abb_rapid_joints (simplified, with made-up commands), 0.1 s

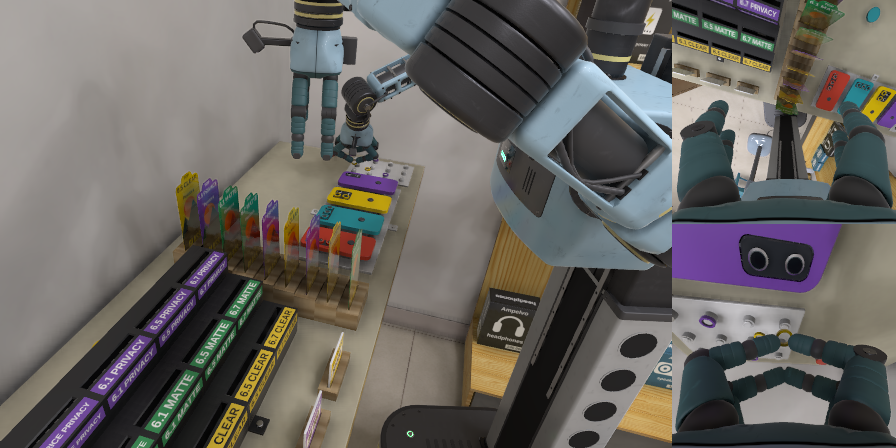R joints 51 99 -75 116 -118 78 -146, 320 -543 48, -6 -42 -91, 99 -14 0, 6, tips 19 -11 109, 19 12 110, -19 6 107, -19 -5 107. L joints 122 18 -94 87 -60 98 -20, 427 20 337, 0 0 -100, 0 -100 0, 112, tips 19 66 131, 19 -66 131, -19 -66 131, -19 66 131. Torso joints 671. Base. Camera 417 627 568, -4 -85 -53, -100 1 7
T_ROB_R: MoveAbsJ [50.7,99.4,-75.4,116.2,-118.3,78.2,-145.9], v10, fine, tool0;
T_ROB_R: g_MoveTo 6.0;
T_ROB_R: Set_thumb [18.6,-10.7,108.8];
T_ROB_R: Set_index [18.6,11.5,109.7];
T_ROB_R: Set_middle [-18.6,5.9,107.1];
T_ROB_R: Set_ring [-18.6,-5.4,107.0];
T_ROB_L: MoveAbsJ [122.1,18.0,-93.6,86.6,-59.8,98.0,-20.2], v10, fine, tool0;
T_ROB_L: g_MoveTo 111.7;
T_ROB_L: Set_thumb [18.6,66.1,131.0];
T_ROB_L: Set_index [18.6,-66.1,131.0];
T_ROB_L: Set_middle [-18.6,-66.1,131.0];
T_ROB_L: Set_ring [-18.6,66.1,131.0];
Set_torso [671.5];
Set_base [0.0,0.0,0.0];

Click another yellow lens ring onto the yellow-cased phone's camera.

T_ROB_R: MoveAbsJ [53.1,97.5,-72.2,117.1,-110.9,85.9,-135.5], v150, fine, tool0;
T_ROB_R: g_MoveTo 0.0;
T_ROB_R: Set_thumb [18.6,-4.8,104.6];
T_ROB_R: Set_index [18.6,1.5,101.7];
T_ROB_R: Set_middle [-18.6,0.0,103.1];
T_ROB_R: Set_ring [-18.6,-0.4,103.0];
T_ROB_L: MoveAbsJ [122.1,17.9,-93.6,86.5,-59.8,98.0,-20.2], v10, fine, tool0;
